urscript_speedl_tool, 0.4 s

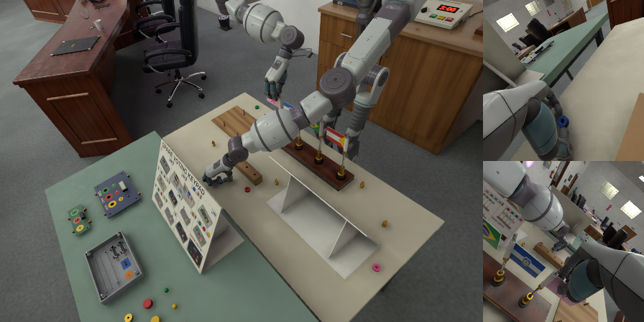R 49 761 1091, -9 100 1, -74 -6 -67, 0, tips 21 49 153, 33 67 154, 9 65 155. L -249 1018 813, -1 100 1, 99 1 13, 20, tips 24 -30 133, 25 -87 135, 9 -54 93. Base. Camera 1017, -10 73 68, 99 14 0

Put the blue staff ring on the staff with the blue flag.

speedl(in_tool([0.000, 0.000, 0.000, 0.00, 0.00, 0.00]), a=5) # right
rq_move(255) # right
set_thumb([0.000, 0.000, 0.000]) # right
set_index([0.000, 0.000, 0.000]) # right
set_middle([0.000, -0.002, -0.002]) # right
speedl(in_tool([0.000, 0.000, 0.000, 0.00, 0.00, 0.00]), a=5) # left
rq_move(225) # left
set_thumb([0.001, -0.012, -0.001]) # left
set_index([0.001, 0.011, 0.000]) # left
set_middle([0.000, 0.000, 0.000]) # left
set_base([0.000, 0.000, 0.000])
